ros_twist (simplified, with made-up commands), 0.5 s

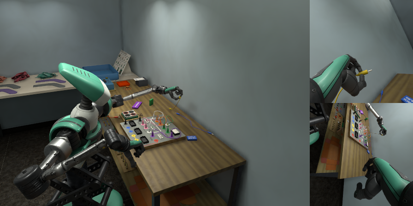R 437 -291 1006, 43 -3 -90, 8 100 0, 25, tips 17 19 106, 16 74 108, 7 44 74, -10 40 66, -22 39 60. L 638 421 1034, 69 -46 -56, -63 -1 -78, 0, tips 18 -35 106, 19 -55 108, 7 -45 63, -10 -43 55, -22 -42 51. Base. Camera 594 -1097 1667, -9 91 -41, 100 10 0

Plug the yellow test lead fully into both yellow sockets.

right_twist: {linear: {x: 0.000, y: 0.000, z: 0.000}, angular: {x: 0.00, y: 0.00, z: 0.00}}
right_gripper: {position: 0.025}
right_thumb: {thumb_x: 0.000, thumb_y: 0.000, thumb_z: 0.000}
right_index: {index_x: 0.000, index_y: 0.000, index_z: 0.000}
right_middle: {middle_x: 0.000, middle_y: 0.000, middle_z: 0.000}
right_ring: {ring_x: 0.000, ring_y: 0.000, ring_z: 0.000}
right_little: {little_x: 0.000, little_y: 0.000, little_z: 0.000}
left_twist: {linear: {x: -0.034, y: 0.015, z: 0.112}, angular: {x: 0.01, y: -0.49, z: -0.02}}
left_gripper: {position: 0.000}
left_thumb: {thumb_x: 0.000, thumb_y: 0.000, thumb_z: 0.000}
left_index: {index_x: 0.000, index_y: 0.000, index_z: 0.000}
left_middle: {middle_x: 0.000, middle_y: 0.000, middle_z: 0.000}
left_ring: {ring_x: 0.000, ring_y: 0.000, ring_z: 0.000}
left_little: {little_x: 0.000, little_y: 0.000, little_z: 0.000}
cmd_vel: {linear: {x: 0.000, y: 0.000}, angular: {z: 0.000}}
